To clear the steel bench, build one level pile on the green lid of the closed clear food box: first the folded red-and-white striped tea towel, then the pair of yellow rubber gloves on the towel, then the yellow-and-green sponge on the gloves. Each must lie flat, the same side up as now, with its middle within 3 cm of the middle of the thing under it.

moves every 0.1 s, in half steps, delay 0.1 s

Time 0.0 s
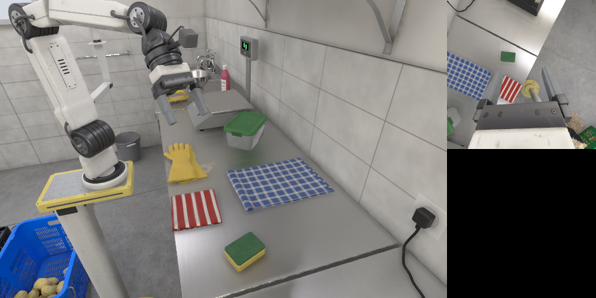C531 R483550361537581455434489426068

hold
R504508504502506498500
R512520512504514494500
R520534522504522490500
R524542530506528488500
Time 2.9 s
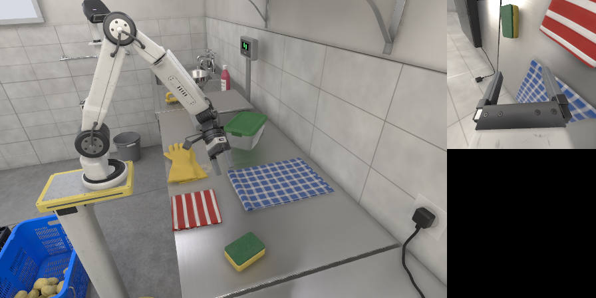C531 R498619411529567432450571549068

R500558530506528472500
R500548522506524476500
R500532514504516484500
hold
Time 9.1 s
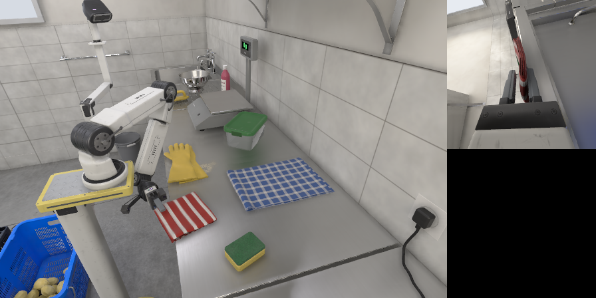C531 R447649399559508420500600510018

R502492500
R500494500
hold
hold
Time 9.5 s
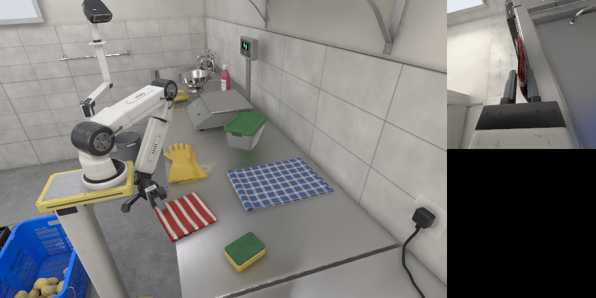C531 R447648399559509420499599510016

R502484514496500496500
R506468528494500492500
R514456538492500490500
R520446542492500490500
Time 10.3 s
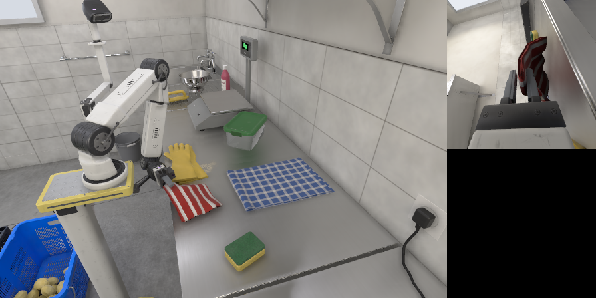C531 R455632412560499420507600504016

R558450550500494502500
R562448554500494504500
R568446558500492504500
R572444562500492504500
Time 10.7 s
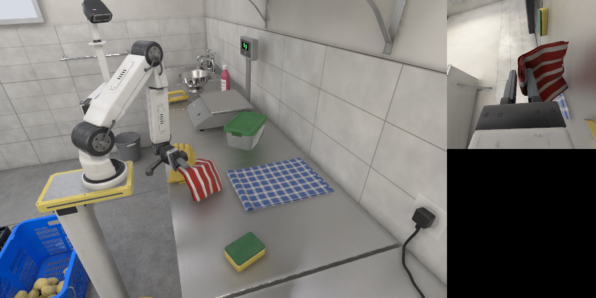C531 R468621423563500422505600504016

R574448566500492504500
R574452570500490504500
R576458574500488506500
R576460576500488506500
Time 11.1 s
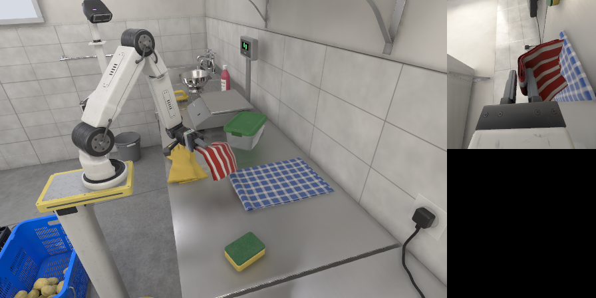C531 R484610437568502427502600505016

R574464578500490504500
R574464578500488504500
R574466580498488504500
R574466582498488504500
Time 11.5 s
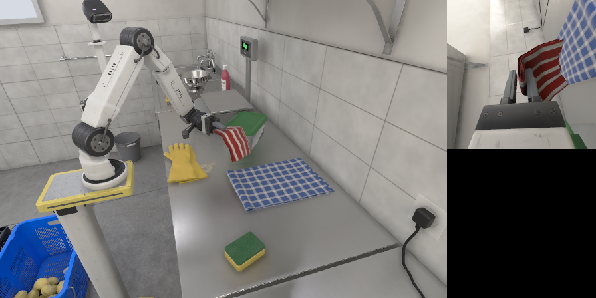C531 R500603453573505432497600505016

R572468584498486504500
R570468584498486504500
R566470588498486502500
R562470590498486502500
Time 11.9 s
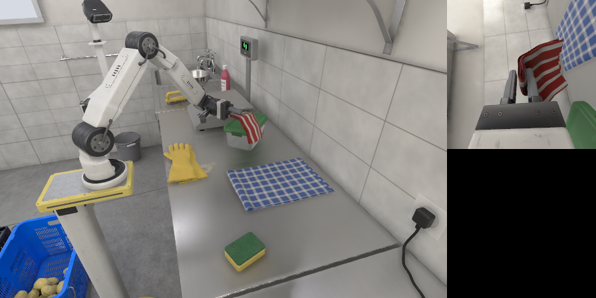C531 R515596471579506439494600503016

R556472596496484502500
R550476600496482504500
R542480604496480502500
R534484608498480502500
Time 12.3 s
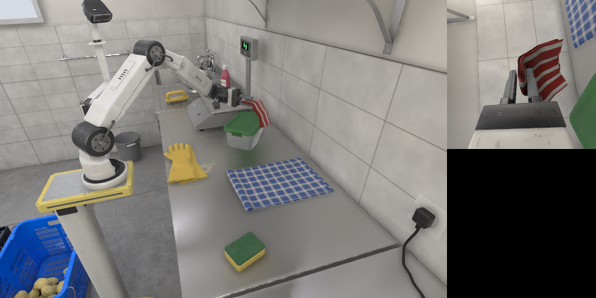C531 R526590492585507448492600499016

R526488612496480502500
R520490610496480502500
R514492596496482502500
R510494574498484500500
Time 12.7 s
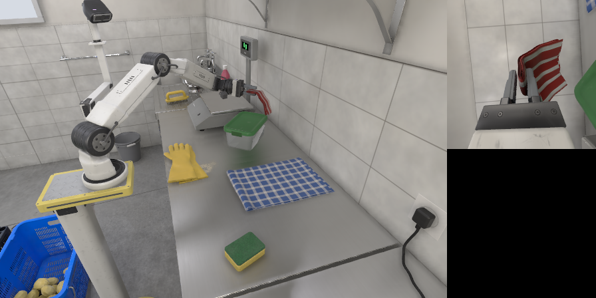C531 R532587515592507461490599495016

R504498544
hold
hold
hold
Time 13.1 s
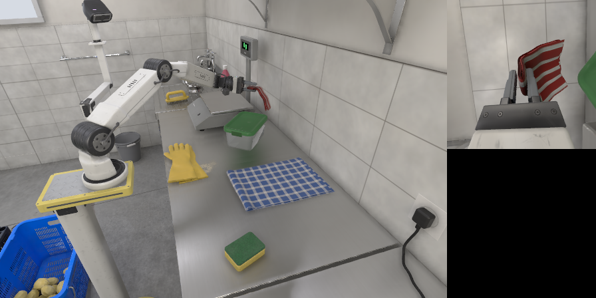C531 R533587523594507466491599494016

R488516496502500504500
R476534492504500508500
R462550488504500512500
R454558486504500514500
R450560484506500516500
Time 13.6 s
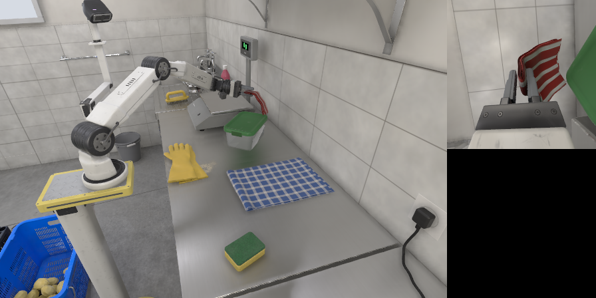C531 R528593521593512466486599496016

R450560484506500518500
R448560484506500518500
R450558484508500518500
R452556484508502520500
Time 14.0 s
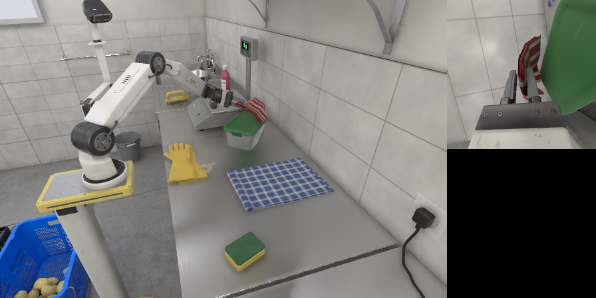C531 R517606518591525467474596500016

R456550486506500520500
R464542488506500518500
R472534492504500514500
R484518496502500508500
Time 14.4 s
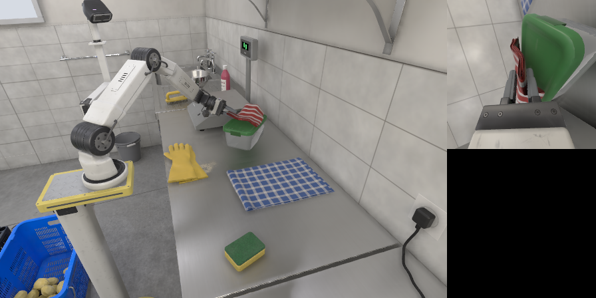C531 R508616515587539468461592505016

R496506498502500504500
hold
hold
R500500500500500500519
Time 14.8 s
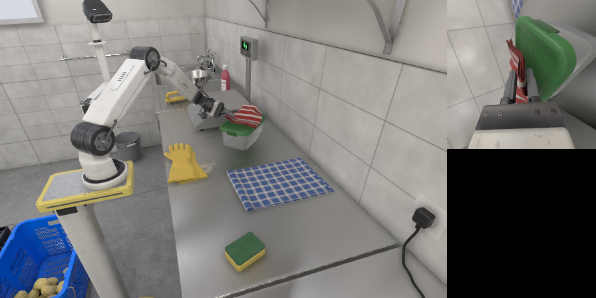C531 R506619514585543469457590506016

hold
hold
hold
R498500502
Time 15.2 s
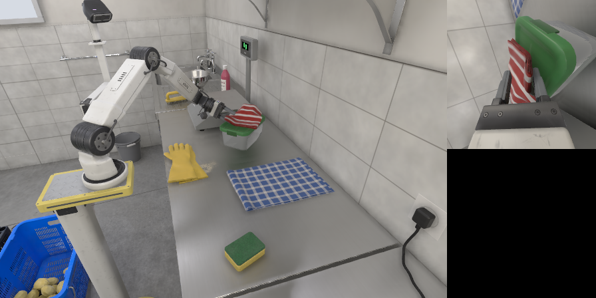C531 R506619514585543469457590506035

R484500506
R468500512
R452500518
R444500520
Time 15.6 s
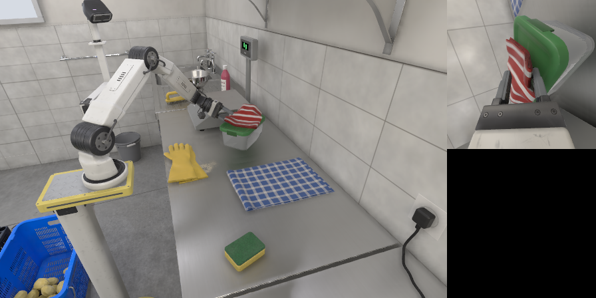C531 R503619515585543469457590506035

R448500516498492504500
R460500506496484510500
R476500492496476518500
R486500482494468524533
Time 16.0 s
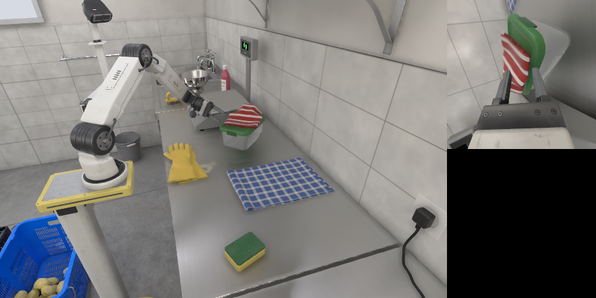C531 R492619518585545473454589503035

R494500474494464526500
R494500472494464524500
R496500472496468520500
R496500476496474516500
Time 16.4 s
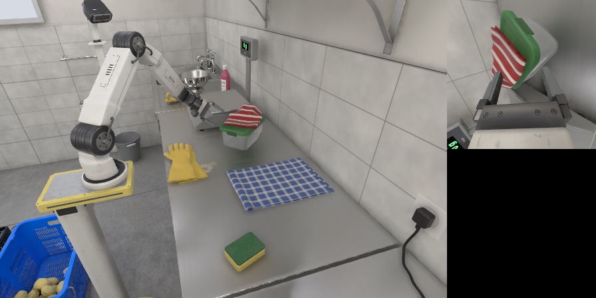C531 R490619514580559492441579486068

R498500486498486510500
R500500496
hold
R500500500500500500500
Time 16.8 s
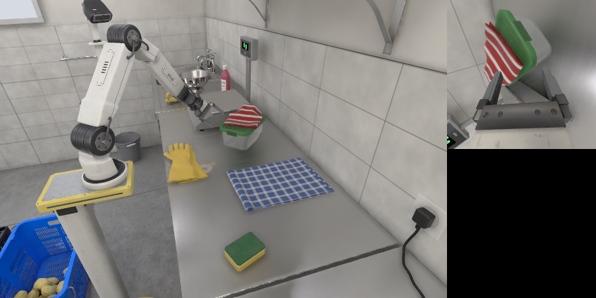C531 R490619510576565500437574477068

R502498504500498500500
R508488526504484502500
R516476550510470504500
R526464566514460504500
R534458570514454504500
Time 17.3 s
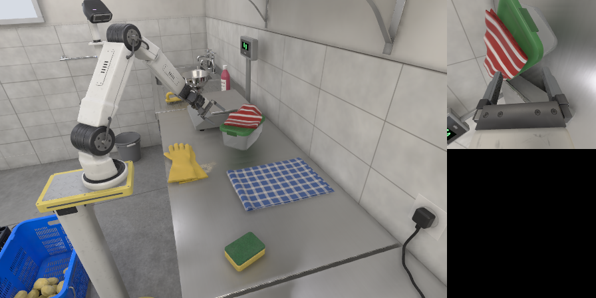C531 R491616516574566511439574473068

R542452566514450500500
R548450560512450496500
R554450554510450494500
R558452548510452494500
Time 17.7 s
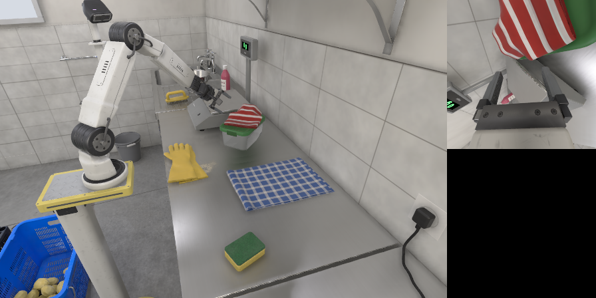C531 R500607530565564542450577460068

R564458538508452494500
R570470532506452496500
R574480526504452496500
R572492520502454496500
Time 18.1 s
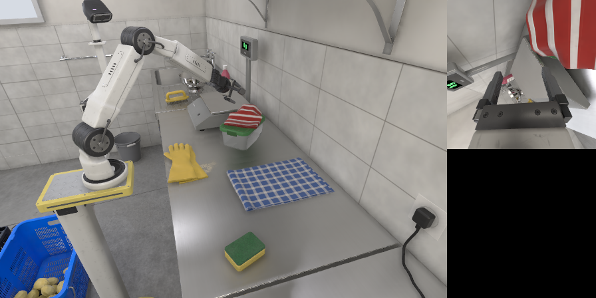C531 R513598538548558565469581450068

R560504514500456498500
R546514510500462498500
R526528504500476498500
R510542502500490500500
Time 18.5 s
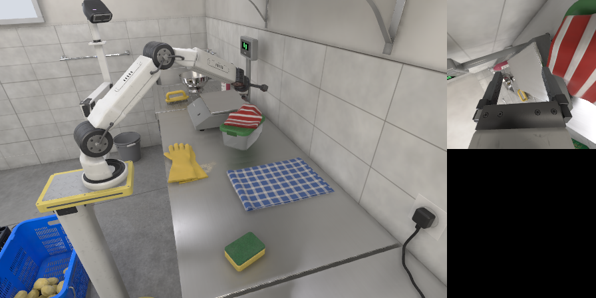C531 R526599541526558577488582443068

R502542500
R500538500
R498548498
R500534500
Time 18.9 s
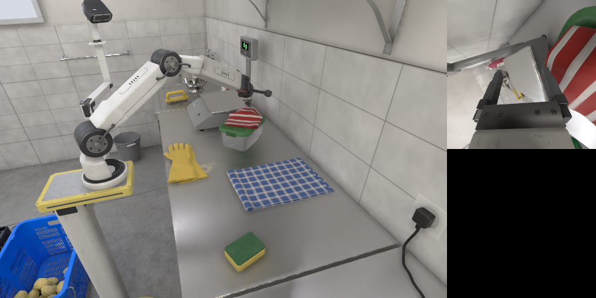C531 R528607542523558579491582443068

R500528500
R500520500
R498508498
R498494496
